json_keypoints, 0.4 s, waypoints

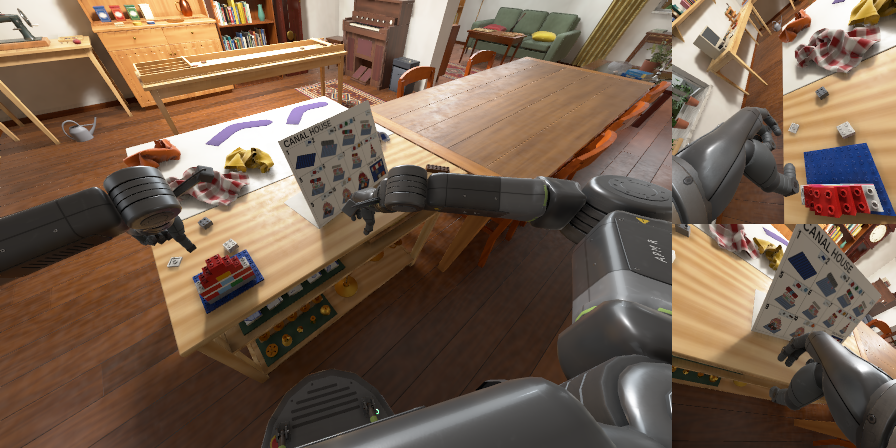R 468 -184 133, 0 0 -100, 99 17 0, 42, tips 15 18 124, 24 75 126, 6 75 125, -10 40 66, -21 39 60. L 476 251 169, -1 -1 -100, -72 -70 2, 31, tips 16 -15 109, 16 -78 109, 6 -44 74, -10 -40 66, -21 -39 59. Base. Head -13 46. Camera 95 -19 588, 64 -16 -75, -23 -97 1
{"right": {"points": [467.4, -183.3, 253.3, 437.4, -189.0, 133.3, 498.1, -178.7, 133.4], "thumb": [14.9, 18.2, 124.4], "index": [23.9, 74.9, 125.5], "middle": [6.0, 74.5, 124.9], "ring": [-9.7, 40.1, 66.2], "little": [-21.4, 39.1, 59.7]}, "left": {"points": [477.5, 252.5, 289.0, 457.7, 233.7, 169.4, 494.3, 269.3, 168.6], "thumb": [15.9, -14.7, 108.9], "index": [16.0, -77.6, 109.1], "middle": [6.0, -43.8, 74.2], "ring": [-9.7, -40.0, 65.7], "little": [-21.3, -39.2, 59.3]}, "base": [0.0, 0.0, 0.000], "head": [-0.234, 0.803]}

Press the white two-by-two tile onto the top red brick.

{"right": {"points": [467.0, -183.4, 253.3, 436.8, -189.3, 133.2, 497.7, -178.7, 133.4], "thumb": [14.6, 17.4, 124.4], "index": [23.9, 75.0, 125.5], "middle": [6.0, 73.6, 124.9], "ring": [-9.8, 40.4, 65.7], "little": [-21.3, 39.2, 59.2]}, "left": {"points": [513.1, 315.7, 289.0, 500.8, 294.6, 169.3, 522.5, 335.3, 168.7], "thumb": [16.0, -19.1, 108.0], "index": [15.8, -74.6, 108.3], "middle": [6.0, -43.8, 74.0], "ring": [-9.8, -40.7, 65.3], "little": [-21.1, -39.2, 59.4]}, "base": [-0.1, 0.0, 0.000]}
